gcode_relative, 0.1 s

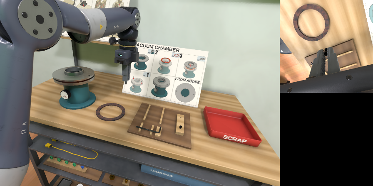R 512 -216 166, -1 0 -100, 93 -36 -1, 8. Base. Camera -45 -267 405, 88 -2 -48, 2 -100 8

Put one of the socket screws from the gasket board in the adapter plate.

G91 G1 X3.7 Y17.3 Z6.0 A0.3 B0.0 C9.0 S0.0
